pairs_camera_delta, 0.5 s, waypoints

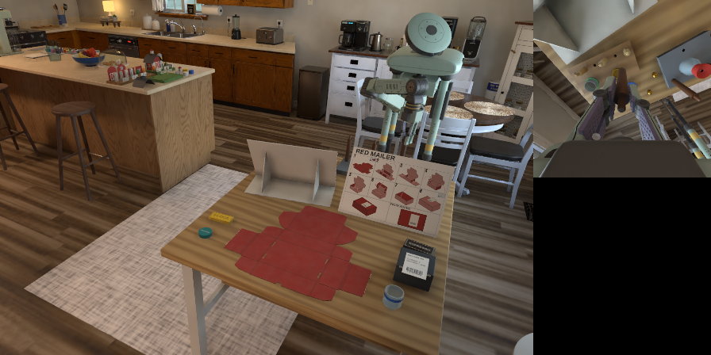R 642 -176 1698, -2 88 47, -55 -41 73, 20. Base. Camera 927, 2 -88 -48

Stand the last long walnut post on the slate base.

position x=-133 y=-4 z=+137 rotation rx=+0.4 ry=+0.1 rz=-0.1 grip=-8 | base forward=+0 left=+0 turn_left=+0.0
